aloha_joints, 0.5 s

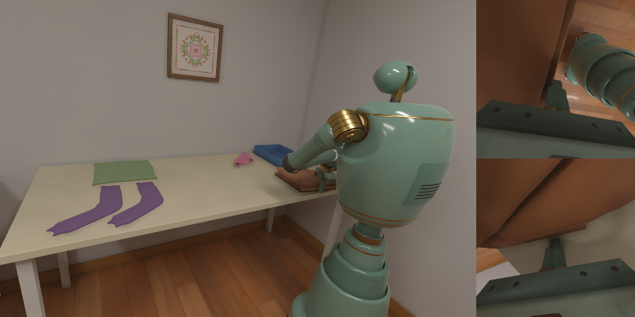R joints 44 31 -52 89 85 -114 -5, 474 -204 15, 0 0 -100, 100 -10 0, 0. L joints 49 11 -80 101 84 -119 37, 331 -14 18, 1 0 -100, -100 -7 -1, 0. Torso joints 359. Base. Camera -586 971 564, 85 -41 -31, -40 -91 11
[0.857, 0.185, -1.405, 1.757, 1.469, -2.071, 0.654, 0.00, 0.769, 0.533, -0.907, 1.546, 1.478, -1.983, -0.093, 0.00, 0.359, 0.000, 0.000, 0.000]

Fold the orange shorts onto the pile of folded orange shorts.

[0.860, 0.207, -1.395, 1.760, 1.469, -2.061, 0.631, 0.00, 0.780, 0.509, -0.911, 1.522, 1.472, -1.980, -0.095, 0.00, 0.359, 0.000, 0.000, 0.000]
